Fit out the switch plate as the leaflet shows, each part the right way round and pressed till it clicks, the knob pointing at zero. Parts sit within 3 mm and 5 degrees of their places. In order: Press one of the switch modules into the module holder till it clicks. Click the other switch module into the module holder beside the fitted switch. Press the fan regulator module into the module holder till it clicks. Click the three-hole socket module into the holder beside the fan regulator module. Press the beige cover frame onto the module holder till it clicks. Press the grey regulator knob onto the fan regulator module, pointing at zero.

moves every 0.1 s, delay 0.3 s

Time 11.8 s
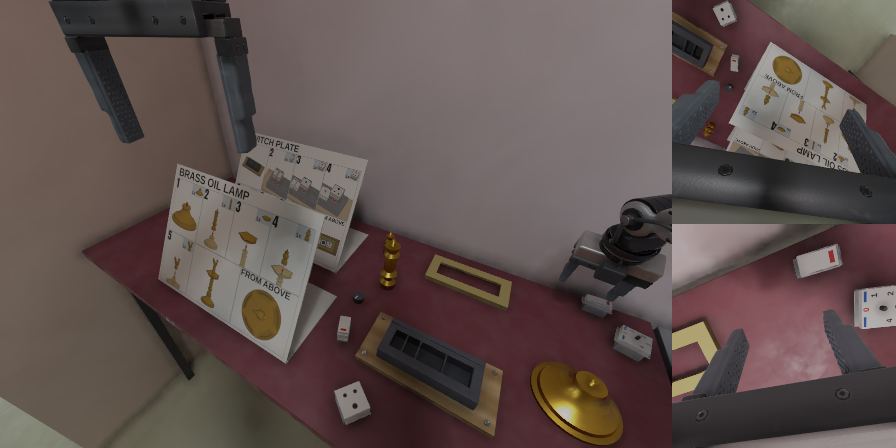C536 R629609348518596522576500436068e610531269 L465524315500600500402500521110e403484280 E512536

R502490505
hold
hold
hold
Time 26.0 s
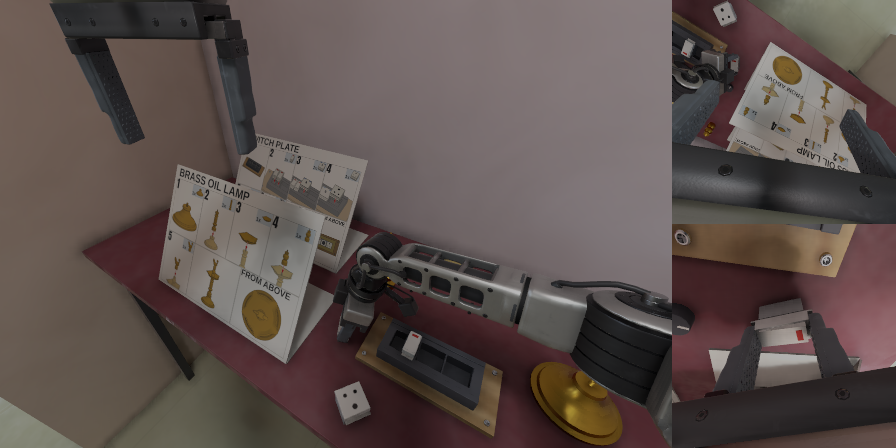C536 R503629336475597504483500401044e570561287 L465524315500600500402500521110e403484280 E512536

R516469489499478500500
R517474488499466500500
R516482488500457500500
R515487489500454500500
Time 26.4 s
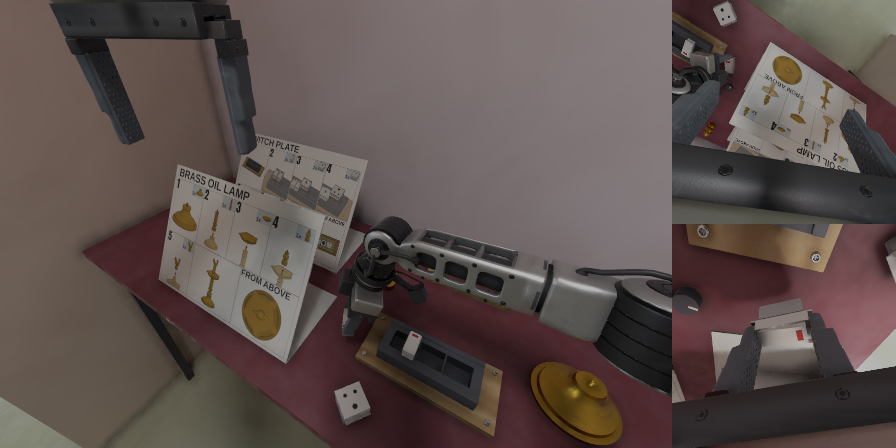C536 R508616333474597499506500400044e577556287 L465524315500600500402500521110e403484280 E512536

R515489491500453500500
R515490492500453500500
R515490492500453499500
R516491492500453499500
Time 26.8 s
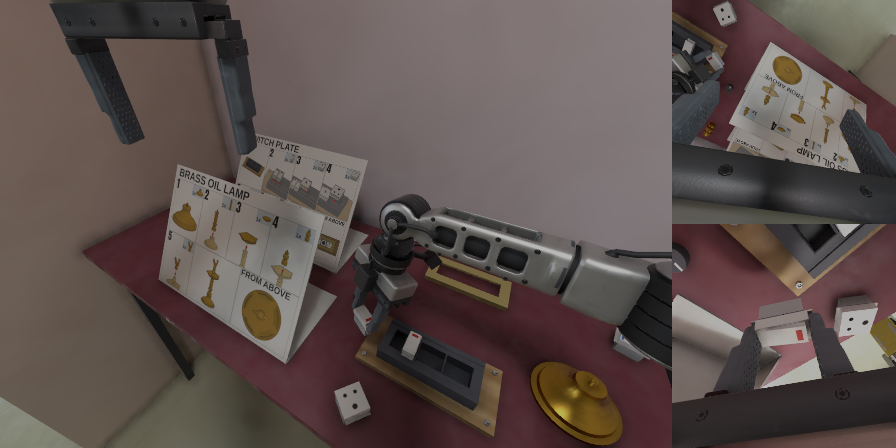C536 R515610328480597483567501426044e578552288 L465524315500600500402500521110e403484280 E512536

R517491493500453500500
R518493494499453500500
R519493496500453500500
R519495497500453500500
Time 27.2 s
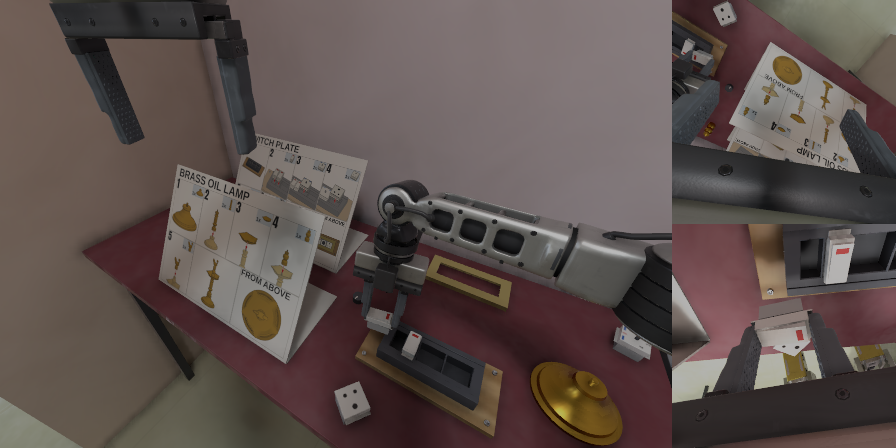C536 R522606325496597475599500485044e576548289 L465524315500600500402500521110e403484280 E512536

R520498499500453500500
R514507503500453500500
R507516507500455500500
R501521507500464499500
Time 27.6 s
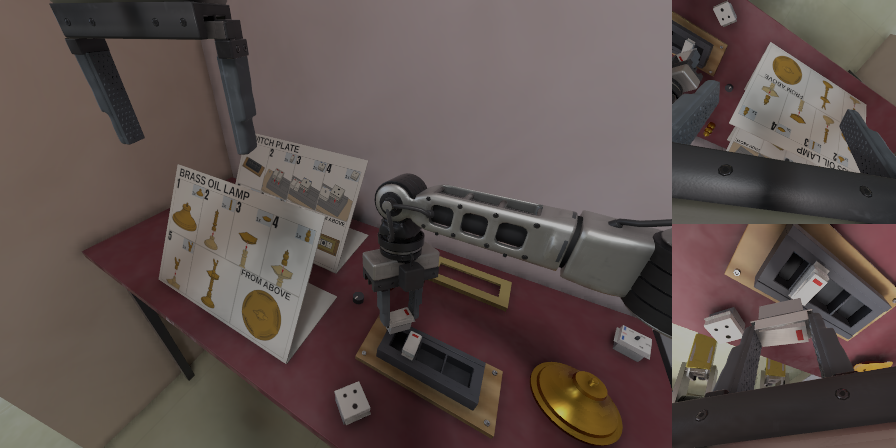C536 R530605324513597478586500552044e577544290 L465524315500600500402500521110e403484280 E512536

R499521506500476500500
R498513503500488500500
R499505501
hold
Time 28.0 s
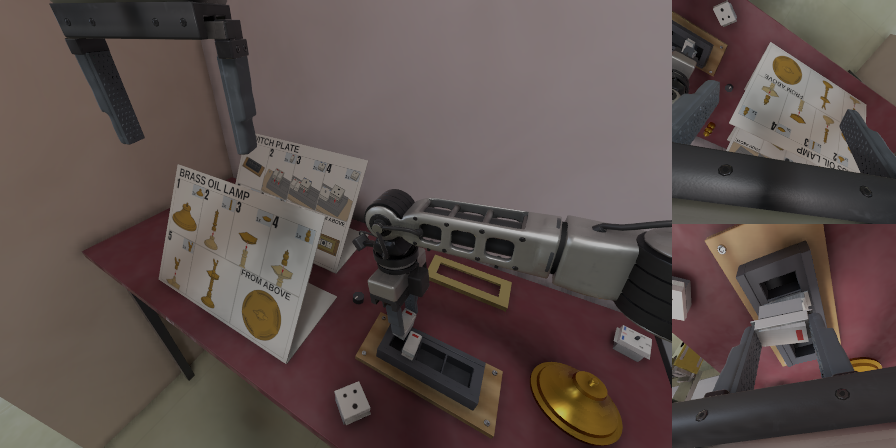C536 R531612327522597486555500583044e574546291 L465524315500600500402500521110e403484280 E512536

hold
R500505500500500501500
R499510500
R500513500
R500512500
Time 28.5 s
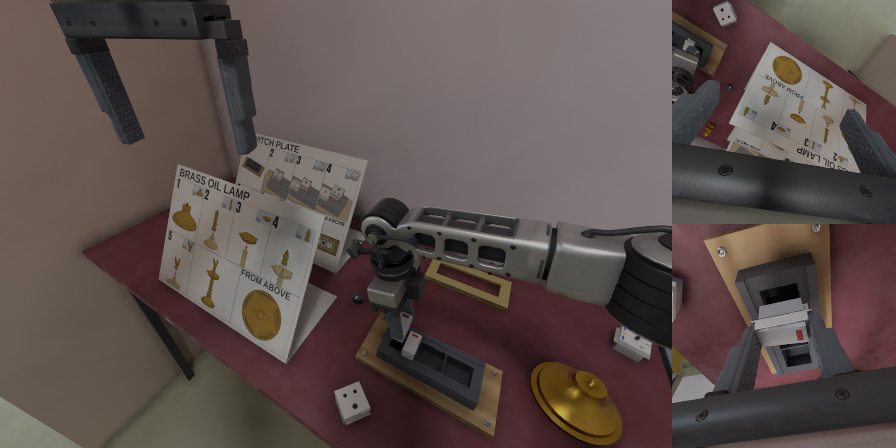C536 R530614327522597487553500585044e574547291 L465524315500600500402500521110e403484280 E512536

R500510500
R500507500
R500506500
R500506500
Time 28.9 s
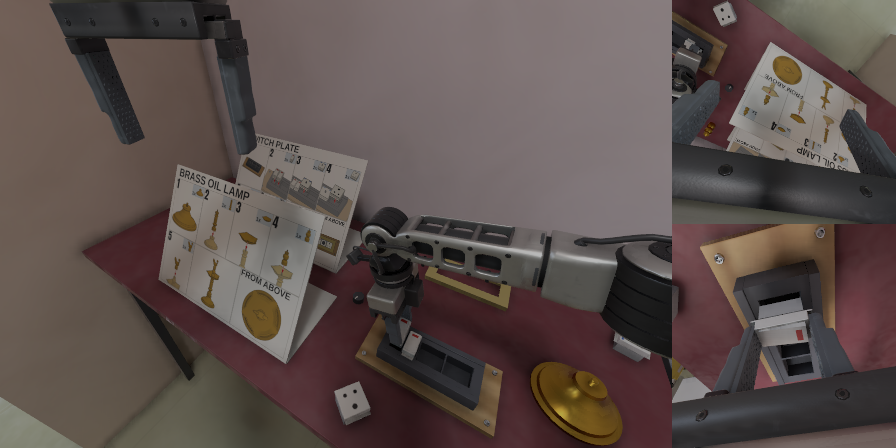C536 R530620327522597487552500585044e573549290 L465524315500600500402500521110e403484280 E512536

R500504500
hold
hold
R499507500
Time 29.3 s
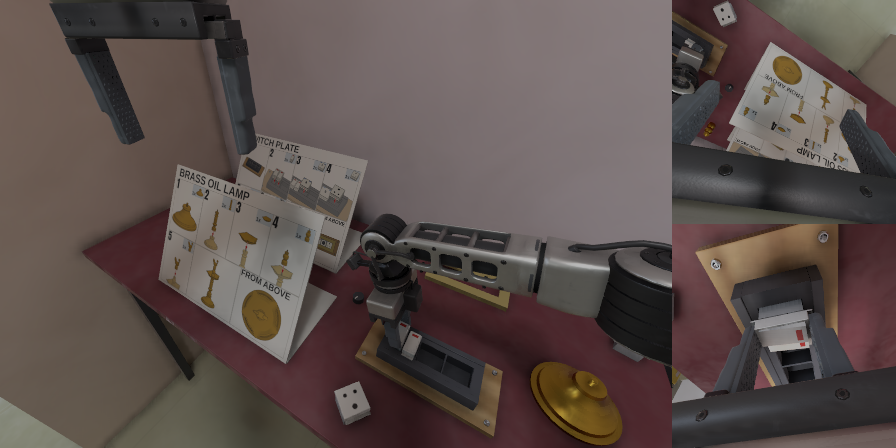C536 R530621327522597486552500585044e572550290 L465524315500600500402500521110e403484280 E512536

R499512500
R499514500
R500513501
R500515501
R499514500
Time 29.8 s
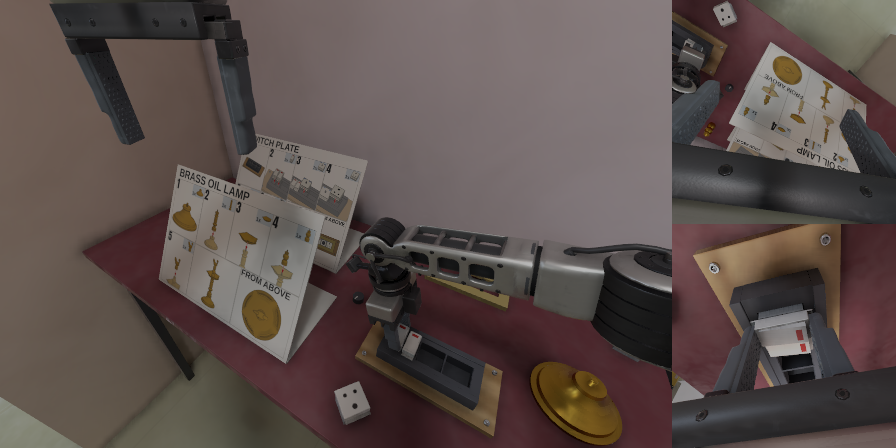C536 R530624327522597486552500585044e571551290 L465524315500600500402500521110e403484280 E512536

hold
hold
R500515500
hold
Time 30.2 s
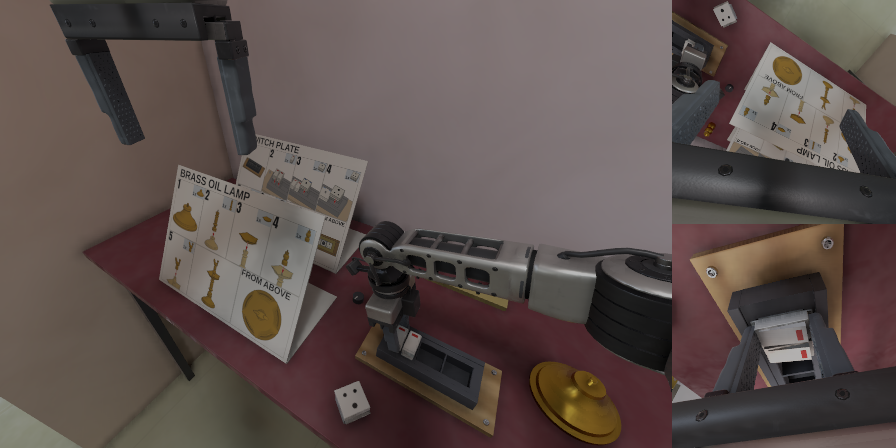C536 R530625328522596486552500585044e571552291 L465524315500600500402500521110e403484281 E512536

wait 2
R499509500
R499503500
R499500500
R499498500
hold
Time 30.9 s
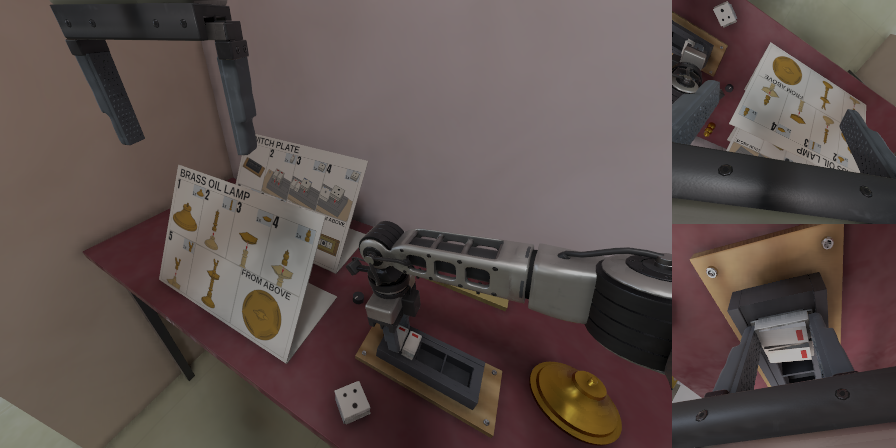C536 R530625327522597486552500585044e571552290 L465524315500600500402500521110e403484280 E512536

hold
R499498501500499500513
hold
hold
hold
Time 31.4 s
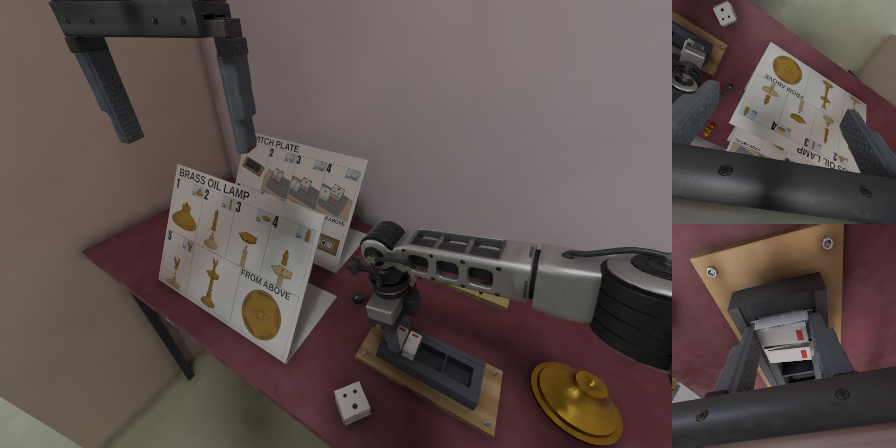C536 R530625327522597486552500585044e571552290 L465524315500600500402500521110e403484280 E512536

hold
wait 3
R504488499500502500500
R510476498501505500500
R526471496502510502500
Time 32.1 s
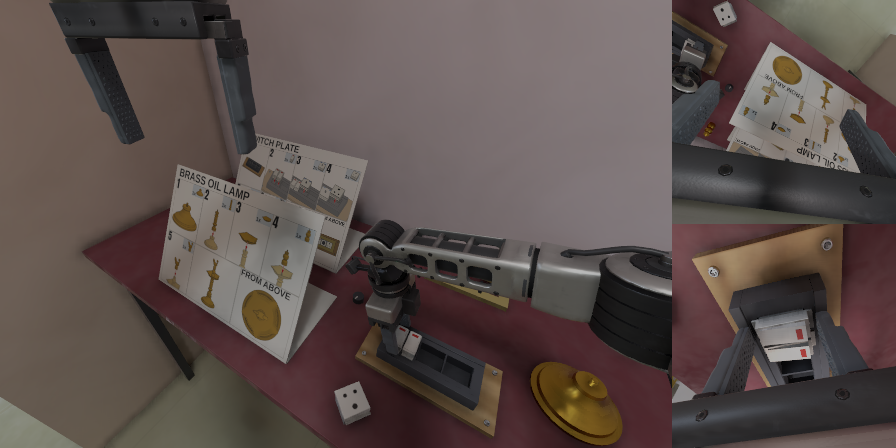C536 R530624327522597486552500586057e571552290 L465524315500600500402500521110e403484280 E512536

R542475493502516503500
R553480493503521504500
R556486495503523504511
R558491497503525503500
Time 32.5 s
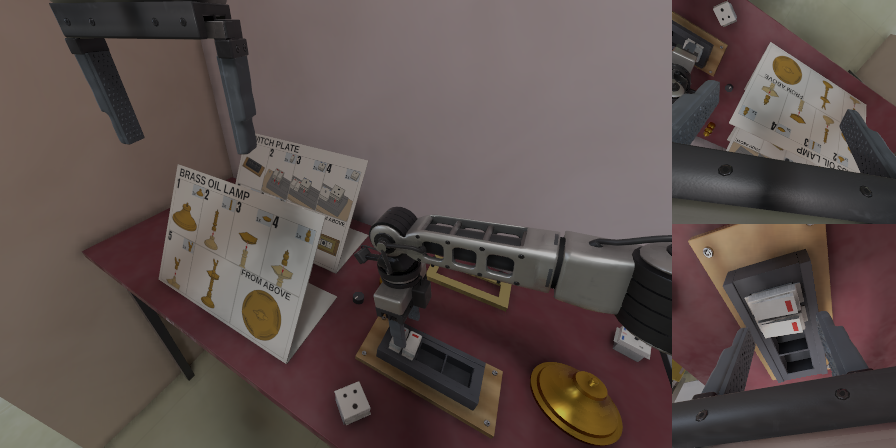C536 R541614326518597486563499577057e584546287 L465524315500600500402500521110e403484280 E512536

R559495499504527503500
R559499501505528503500
R559502503506529502500
R559503504506529502500
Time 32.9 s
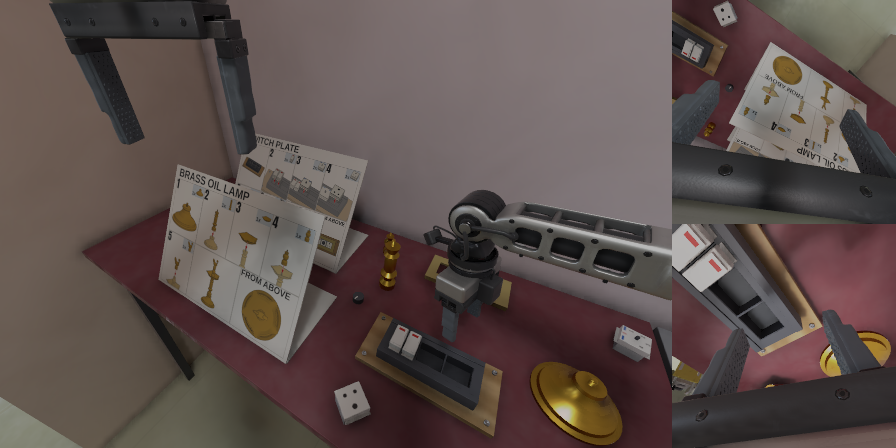C536 R565609324507599487587500549068e604543274 L465524315500600500402500521110e403484280 E512536

R560503505507529501500
R560504505507530500500
R560505505507530499500
R560505505506529499500
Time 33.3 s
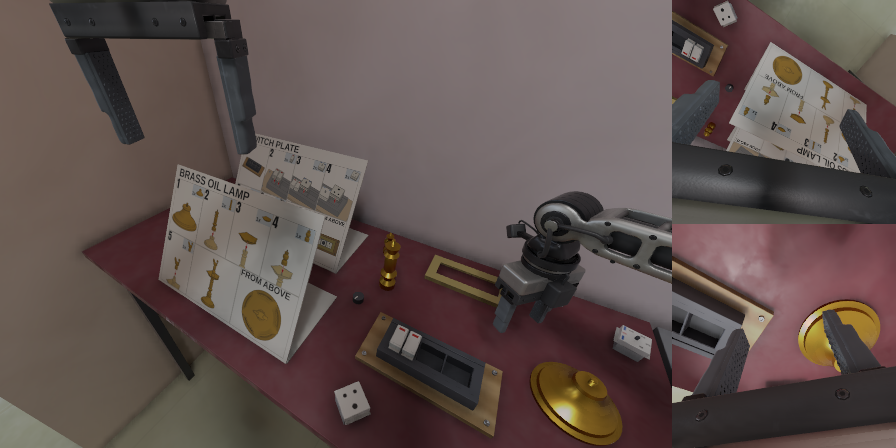C536 R587610325501600493599500514068e615543262 L465524315500600500402500521110e403484280 E512536

R561504506506527498500
R561504505506526497500
R561504505505525497500
R561505504504522497500
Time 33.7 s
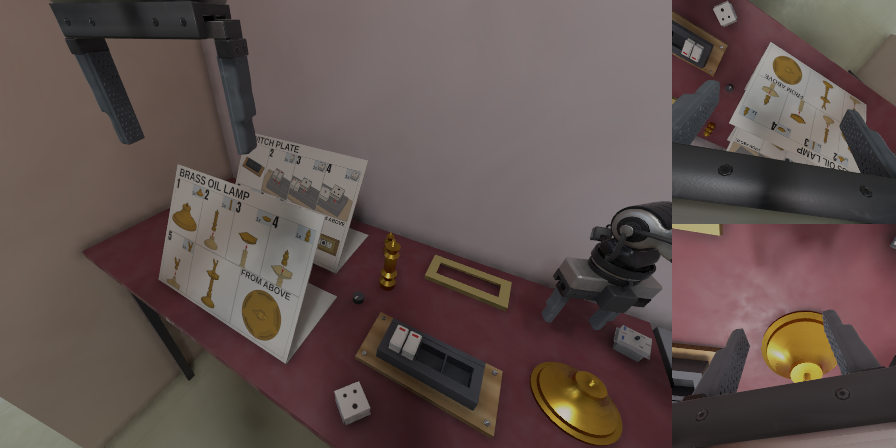C536 R613612328501600503596500471068e619544255 L465524315500600500402500521110e403484280 E512536

R557506503504519497500
R545507503503515497500
R531507502502510498500
R515505502
